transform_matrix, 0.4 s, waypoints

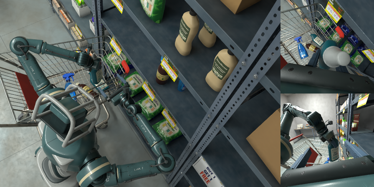R 341 153 1130, -7 99 -7, 99 8 11, 110. L 362 340 1031, 42 20 -89, 54 -84 7, 45. Base. Camera -58 -551 2522, 32 36 -88, 82 -56 7
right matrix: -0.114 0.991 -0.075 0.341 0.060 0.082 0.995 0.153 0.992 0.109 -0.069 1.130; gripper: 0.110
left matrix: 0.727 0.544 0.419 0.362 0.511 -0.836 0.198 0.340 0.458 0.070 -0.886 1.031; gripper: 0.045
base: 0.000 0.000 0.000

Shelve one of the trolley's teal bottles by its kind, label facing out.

right matrix: -0.115 0.991 -0.073 0.341 0.060 0.080 0.995 0.152 0.992 0.110 -0.068 1.130
left matrix: 0.799 0.272 0.536 0.343 0.285 -0.957 0.061 0.280 0.529 0.104 -0.842 1.112; gripper: 0.032
